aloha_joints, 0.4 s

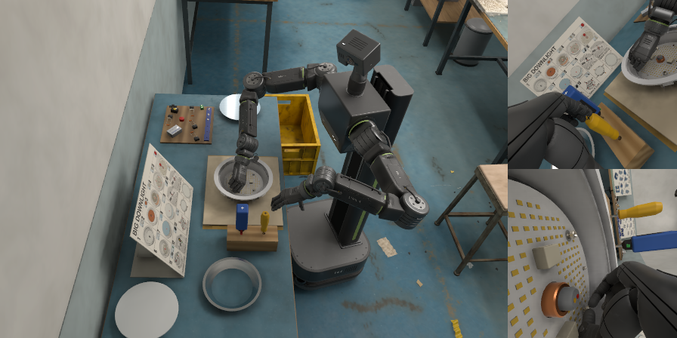R joints 77 23 -102 94 38 -26 1, 553 69 43, 59 9 -80, 1 99 11, 0, tips 15 29 90, 16 46 92, 6 37 59, -8 34 53, -18 34 48. L joints 130 94 -115 126 91 -66 9, 418 333 224, 0 0 -100, -91 42 0, 81, tips 13 10 103, 18 -89 104, 3 -90 105, -11 -90 102, -24 -88 86. Torso joints 691. Base. Camera 847 1166 1410, -22 -64 -74, -96 28 5
[2.263, 1.637, -2.012, 2.208, 1.585, -1.159, 0.165, 1.00, 0.013, 0.010, 0.103, 0.018, -0.089, 0.104, 0.003, -0.090, 0.105, -0.011, -0.090, 0.102, -0.024, -0.088, 0.086, 1.344, 0.406, -1.775, 1.649, 0.660, -0.459, 0.025, 0.00, 0.015, 0.029, 0.090, 0.016, 0.046, 0.092, 0.006, 0.037, 0.059, -0.008, 0.034, 0.053, -0.018, 0.034, 0.048, 0.691, 0.000, 0.000, 0.000]

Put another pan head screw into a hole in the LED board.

[2.263, 1.637, -2.012, 2.208, 1.585, -1.158, 0.165, 1.00, 0.013, 0.010, 0.103, 0.018, -0.089, 0.104, 0.003, -0.090, 0.105, -0.011, -0.090, 0.102, -0.024, -0.088, 0.086, 1.344, 0.406, -1.775, 1.648, 0.661, -0.458, 0.025, 0.07, 0.015, 0.025, 0.090, 0.016, 0.050, 0.092, 0.006, 0.037, 0.060, -0.008, 0.034, 0.053, -0.018, 0.034, 0.048, 0.691, 0.000, 0.000, 0.000]
